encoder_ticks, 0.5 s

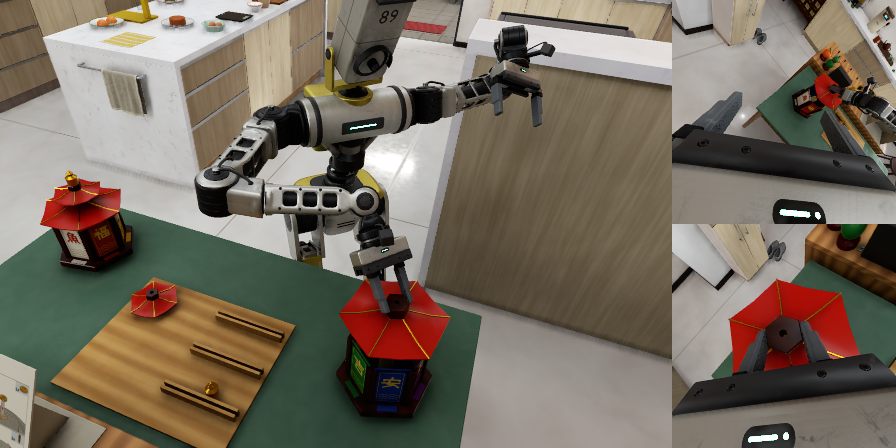R joints 92 40 -92 109 -129 70 70, 555 -121 276, 69 8 -72, 12 -99 0, 45. L joints 108 104 -51 134 -64 79 40, 305 311 496, 74 -32 -59, -15 -94 32, 110. Torso joints 452. Base. Camera 1049 -472 953, -71 31 -63, 37 93 3
3093,2506,1000,3291,575,2846,2845,45,3282,3231,1465,3570,1318,2952,2499,110,452,0,0,2048

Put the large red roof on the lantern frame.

3031,2503,954,3284,483,2798,2895,38,3283,3233,1464,3571,1319,2951,2498,110,453,0,0,2048
